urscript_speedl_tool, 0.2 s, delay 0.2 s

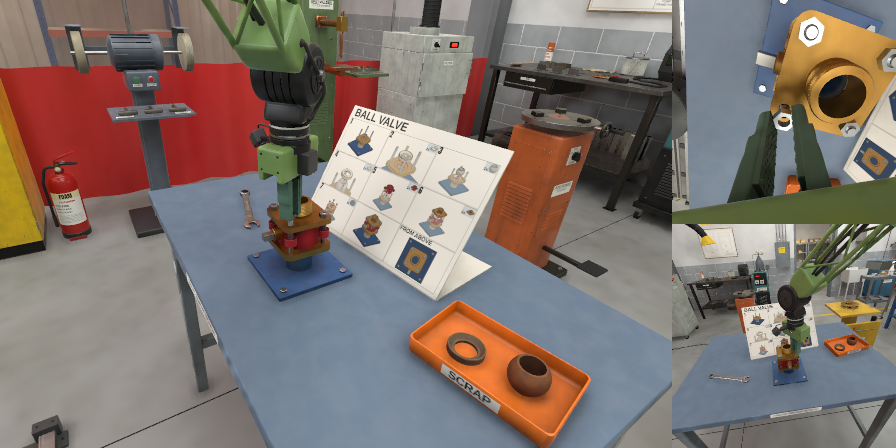R -66 325 613, 0 100 0, 45 0 89, 16. Base. Camera 466, 2 48 88, 100 -5 0

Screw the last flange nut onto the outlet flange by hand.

speedl(in_tool([0.000, 0.000, 0.016, 0.00, 0.00, 0.00]), a=5)
rq_move(224)
set_base([0.000, 0.000, 0.00])
